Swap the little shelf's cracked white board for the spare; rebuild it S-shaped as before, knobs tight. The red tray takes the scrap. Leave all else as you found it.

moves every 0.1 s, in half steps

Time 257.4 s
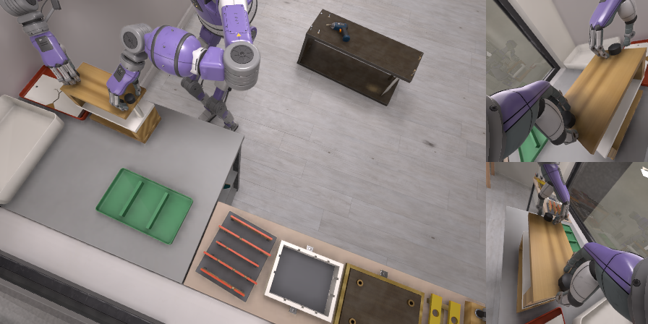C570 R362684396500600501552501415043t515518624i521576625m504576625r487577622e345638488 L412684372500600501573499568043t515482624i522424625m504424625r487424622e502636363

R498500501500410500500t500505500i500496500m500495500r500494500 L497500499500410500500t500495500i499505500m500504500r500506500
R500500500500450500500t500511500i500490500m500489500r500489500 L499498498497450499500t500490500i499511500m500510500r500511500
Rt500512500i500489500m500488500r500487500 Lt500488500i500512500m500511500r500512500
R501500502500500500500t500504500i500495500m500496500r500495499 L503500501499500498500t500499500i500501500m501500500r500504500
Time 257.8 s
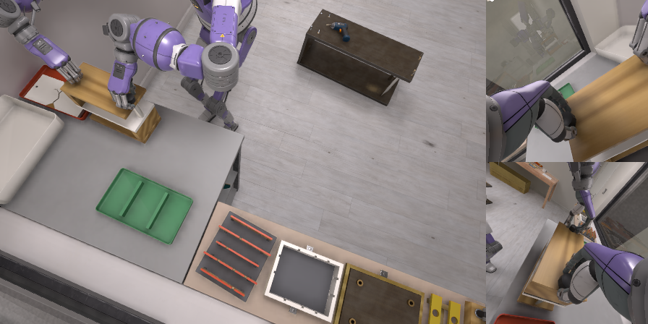C570 R362684396500600500582500442027t515526624i521568625m504567626r487567622e347641480 L412684372500600500540500592028t516475624i521433626m504432625r487433622e491635362

R500500500500522500500t500504499m500500499r500497499 L501502502502522499500t500495499i500502499m500499500r500502500
R500502500501564502500t501511497i500497499m500498498 L501502502502564499500t500488497i499506498m500501499
R502500499501594502500t502518495i499492498m500494498e481476567 L503502501500594500500t501480494i500512497m500507498r500503500e589498508
R504498499498600501500t501514496i499492498m500495498 L504500499500600500500
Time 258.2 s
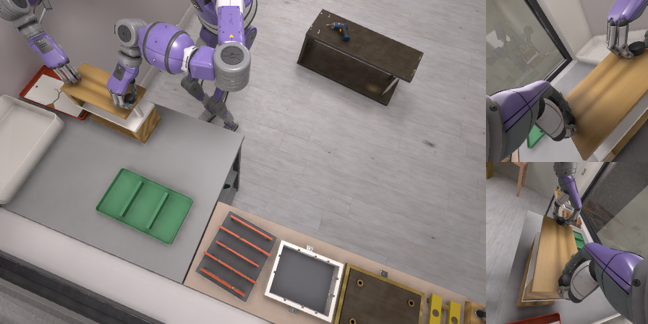C570 R362684396499600501555501417024t515529624i521567625m504568625r487565621e345639488 L412684373501600500570499571025t516471624i521433625m504432625r487435622e500636363

R503498497497598499500t502514495i499491497m500494498 L501500497501598502500i500512497
R501500497497594499500 L501500497501594502500
R501500497498594501500t502517495i500489497m501492498r500497500 L501498497501594502500
R500498496500594500500t501516496 L501500497501594502500i499510497
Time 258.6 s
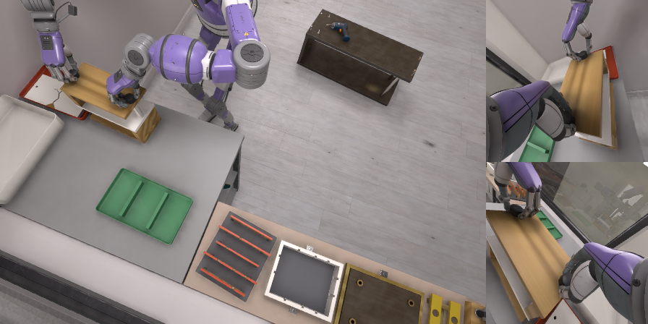C570 R362684396500600500492500400023t515530623i521567625m504568625r487564621e344634492 L413684373501600500599499513024t516471624i522434625m504432625r487437622e510636365

R500498496500596500500 L500500496501594502500
R499500496500598500500 L499500496501598502500e465508492
R499500496500604500500 L499500496502604499500
R497500497500612500500e530496413 L499498496502612499500
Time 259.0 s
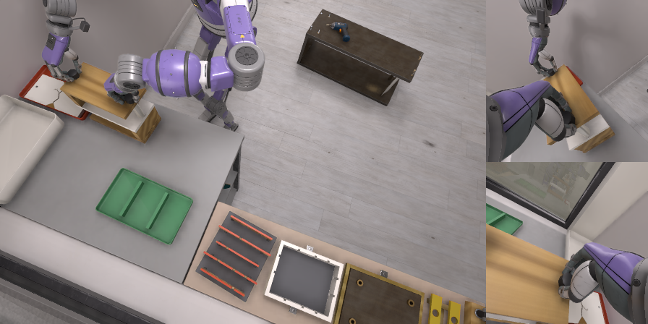C570 R362684395501600500431500427023t515529624i521566625m504568625r487561621e346633482 L413684372501600500585499448024t516471624i521434625m504432625r487437622e505638364

R497500497501616502500 L497500497503616501500
R497500497501608502500t502513496i499493498m500494498e546494409 L497498497501608502500t500487497i499508498m500504499e402506496
R497500499501570502500t501505499i500498500m500498500 L496498500501570502500t500496499i500503500m500501500
Rt501500500i500501500m500501500r500501500 Lt500501500i500499500m500499500r500499500
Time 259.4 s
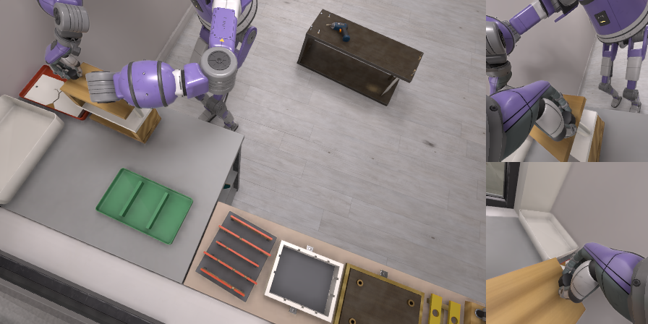C570 R362684394500600499401500488023t514528624i521566625m504567625r487561621e354633466 L413684371500600500532500405025t517472624i521433625m504433625r487437622e488640363

Rt500499500i500502500m500502500r500502500 Lt499501500i500499500m500498500r500498500
R500500500502492499500t500499500i500503500m500503500r500503500 L498500501500490500500t499501500i500498500m500497500r500497500
R500500500502454499500t500498500i500503500m500503500r500503500e479490538 L498500501499452498500t499501500i500497500m500497500r500497500
R501500502502412499500t500494500i500506500m500505500r500507500 L499500503499414498500t498505500i500494500m500494500r500493500
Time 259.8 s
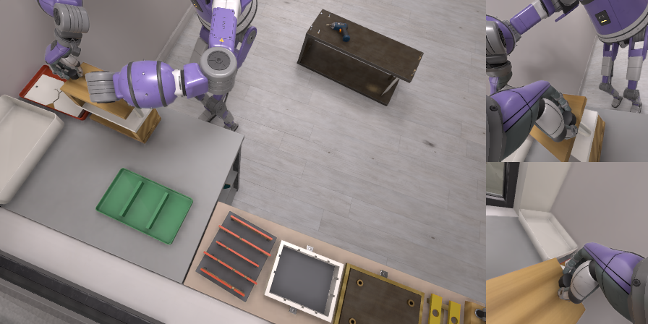C570 R362684394500600500401500485028t514526624i521568625m504570626r487564621e352632468 L413684372500600500536500407029t518475624i521432625m504430625r487435622e490640363

R502500506502388499500t500491500i500507500m500506500r500512500 L501500504500390500500t498508500i500494500r500489500e595486506
R502500506500386500500t500491500 L501500504501388502500i500495500m500496500
R501500504499392498500t500495500e472502586 L498498501501392502500t499504500
R501500504499398498500t501499500 L498498501501398502500
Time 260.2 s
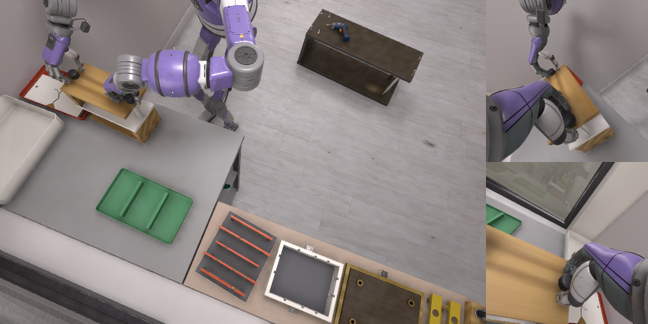C570 R362684395500600501445500416044t515517624i521576625m504576626r487576621e345632486 L413684372501600500593499464043t516482624i521425625m504425625r487424622e507637364

R499500503499404498500e489500547 L499498503501404502500m500499500
R499502503499406498500 L499500503501408502500
R498498501499406498500 L498500501500408500500
R496498501499408498500 L496500500500408500500
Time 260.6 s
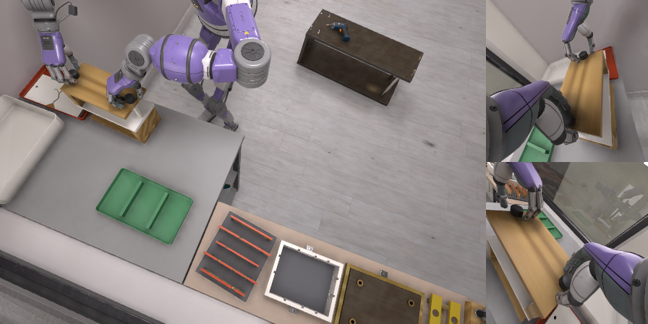C570 R362684396500600501509501400044t515517624i521576625m504576626r487576621e344633493 L413684373501600500596499529044t515482624i521425625m504424625r487423622e510635364

R497500499499410498500 L495500498500408500500
R498502501500402500500e512546454 L497500497500402500500
R498500501500394500500 L497500499500394500500
R499500503499414498500 L497500499498414501500
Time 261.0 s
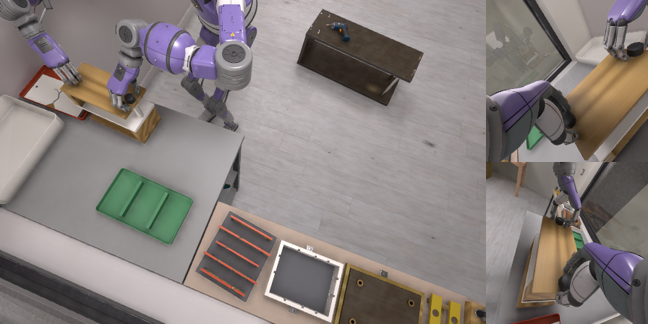C570 R362684396500600501569500428044t515517624i521576625m504576626r487576621e346641484 L412684372500600501556499583044t515482624i521425625m504424625r487423622e496635363

R500500500499454498500 L497500499497454499500
L502500499
hold
hold
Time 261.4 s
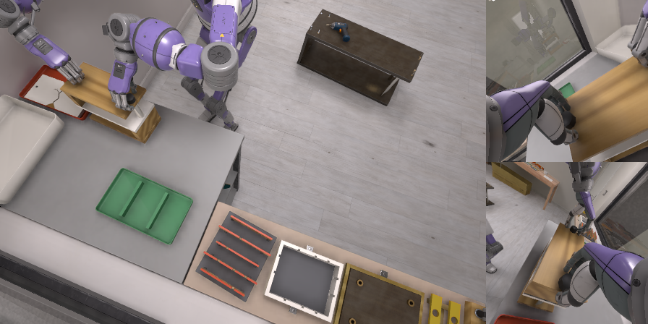C570 R362684396501600500582499443044t515517624i521576625m504576626r487576621e348642479 L412684372500600500539500592044t515482624i521425625m504424625r487423622e490636363

hold
hold
R497500499
hold
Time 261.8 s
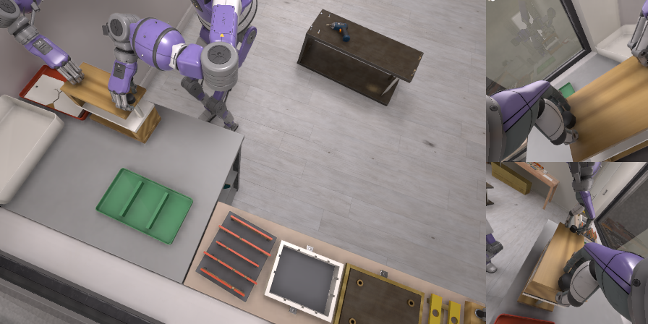C570 R362684396501600500582500443044t515517624i521576625m504576626r487576621e348642479 L412684372500600500539500592044t515482624i521425625m504424625r487423622e490636362

hold
Rt500501500m500499499 Lr500501500
R500500500501502502500t500506500i500495500m500493499r500494500 L500500500502502499500t500494500i500506500m500506500r500507500
R501500502t500512500i500489500m500488500r500489500 Lt500489500i500512500m500511500r500513500
R501500502498504501500t500512500i500489500m500489500r500489500 L500500500500502500500t500489500i500512500m500512500r500512500
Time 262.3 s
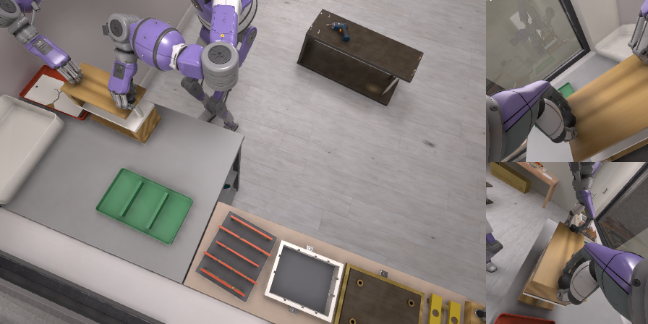C570 R362684396500600500582500442029t515525624i521569625m504568625r487569621e347642479 L412684372500600500540499592030t515476624i521432626m504431625r487432622e490635362

R500500500498510501500t500501500i499500500m500501500r500495500 L500500500500510500500t500499500i500501500m501500500r500505499
R500502500500548500500t500504499i499500500m500501499r500499500 L500500500500548500500t500495499i499503499m500499500r500501499
R500502500500586500500t501511496i499496498m500498498 L501502502500586500500t501487496i499507497m500501498e581498505
R502500499500602500500t501517494i500491497m500495498e482474563 L503500501501600502500t501482495i499510497m500505498
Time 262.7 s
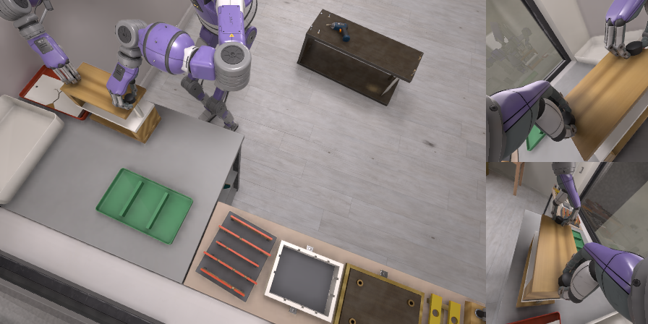C570 R361684396499600500552501415025t515529623i521569625m504569625r487566621e345641486 L412684373501600500572499569024t517472624i521434625m504432625r487435621e498636363

R504498499498602501500t502515495 L504498500501602502500
R503498497497594499500t502515496i500488498m500493499r500497500 L503498497501596502500t499485496i500511498m501506499r500503500
R503498497497596499500t503515496i499489498 L503498497501598502500
R502498495500598500500 L500498496501596502500t499485495i500511497
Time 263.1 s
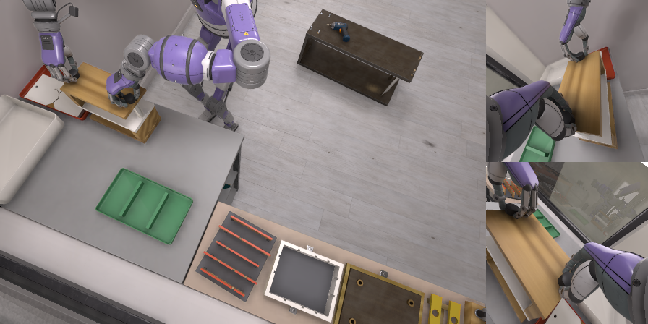C570 R362684396500600500487500401023t514529623i521568625m504567625r487563621e344636493 L413684373501600500600499508023t517471624i521435625m504432625r487438621e510636365

R500498496500598500500t503517495i499489497 L500500496501596502500t499483495i499511497m500507498r500502500
R500498496498596501500 L500500496501596502500
R500500496500602500500 L500500496503604501500
R499500496500610500500 L499500496502608499500e429510489
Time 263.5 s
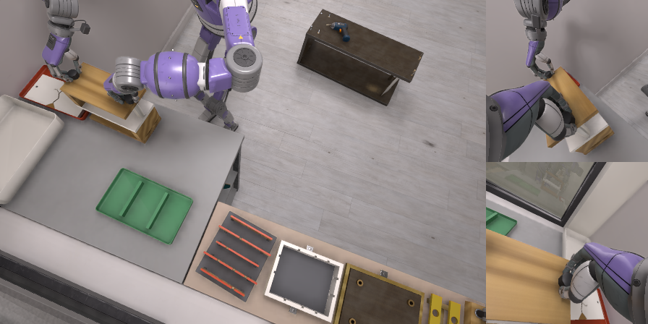C570 R362684395500600500427500432023t514529623i521568625m504567625r487563621e346635483 L413684372500600500582500442022t517471624i521435625m504433625r487439621e505638364

R496500495500614500500 L499500496500612500500
R497500497501614502500t503514496i500490497e547486402 L497500497501614502500t498485495i500509497m500505498
R497500499503580501500t501506498i500496499m500498499 L497500499503582501500t499494498i500504499m500502499
R497498499503536501500t500499500i500501500m500501500e518482469 Lt499500500i500499500m500499500
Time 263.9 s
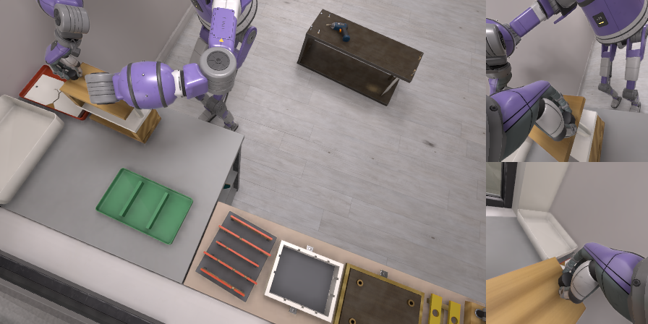C570 R362684394500600499401500489024t514528623i521568625m503567625r487563621e353634466 L413684371500600501531501405023t517472624i521435625m504433625r487439621e488640363

R498498501502508499500i500502500m500502500r500501500 Lt500501500i500498500m500498500r500499500
R500498500502496499500t501499500i500503500m500502500r500503500 L496498501499496498500t499501500i500498500m500498500r500497500
R500502500502462499500t501499500i500503500m500503500r500504500 L496500501499462498500t499502500i500498500m500497500r500496500
R501502502502420499500t501497500i500505500m500505500r500506500 L498500501499420498500t499504500i499495500m500495500r500494500e578492502
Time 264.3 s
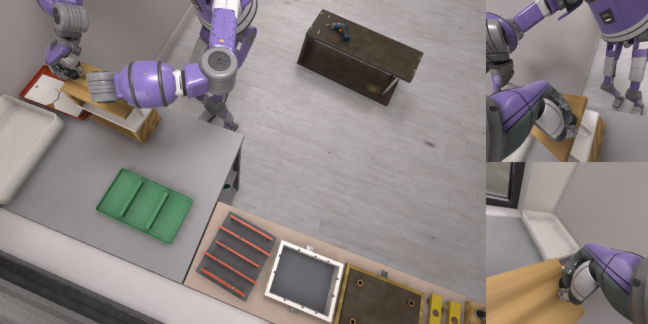C570 R362684394500600500403500474030t514525624i521571625m503570625r487566621e353633467 L412684372501600500546500411029t517475624i521432626m504430625r487436621e489640363

R502500506500392500500t501492500i500506500m500507500r500511500 L501500502500392500500t498509500i499490500m500493500r500487500
R502498506500384500500t501491500i500504500e461498597 L501498504500386500500
R501502504500388500500t501494500i500502500 L499500503500388500500t499505500i501495500
R499500503500398500500 L498500501501398502500t499501500i501500500
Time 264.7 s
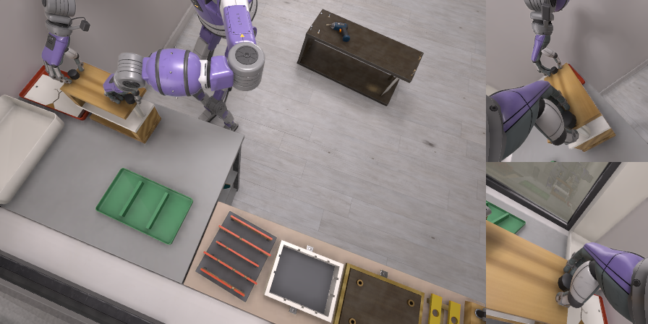C570 R362684395499600500449500414044t515517624i521575625m503576625r487576621e346633485 L412684372501600500595499469044t516482624i521423626m504424625r487424621e507637364

R499500503501404497500t500501500m501500500e486500557 L499500503501404502500
R499500503501404497500t500501501 L499500503500406500500
R499500503499406498500e497502519 L498500501500408500500
R499500503499406498500 L497500499500406500500
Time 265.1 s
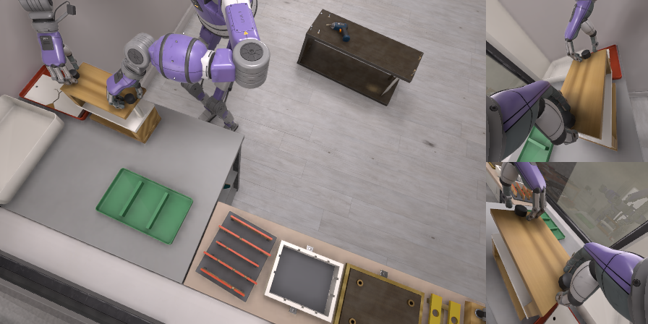C570 R362684396499600500513501401043t515518625i521575625m504576625r487576621e344633493 L412684372501600501594499533044t515482624i521424626m504424625r487424621e510635365

R498500501499410498500 L497500499500408500500
R498502501500406500500e510554460 L497500499500404500500
R496500501500396500500 L497500497500396500500
R498502501499408498500t500506500i500496500m500495500r500495500 L497500497497410499500t500495500i500506500m500504500r501505500
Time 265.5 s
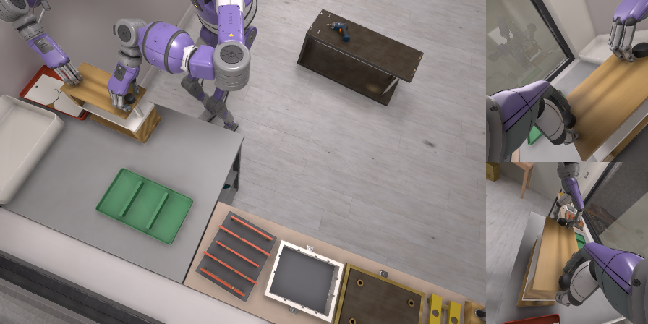C570 R362684396500600500572500431043t515518625i521575625m504576625r487576621e346641485 L412684372499600501553499585043t515482624i521424626m504424625r487424621e498635363

R499498498499446498500t500511500i500490500m500489500r500490500 L497500499497448499500t500490500i500511500m500510500r501510500
R500500500501484502500t500512500i500489500m500488500r500488500 Lt500488500i500513499m500511500r500512500
Rt500502499i500499500m500499500r500494500 Lt500491500i500506499m500510500r500504500
R501500502501524502500t501507498i500498499m500499499r500497500 L501500502502522499500t500503500i500502500m500505500r500504500e522494500
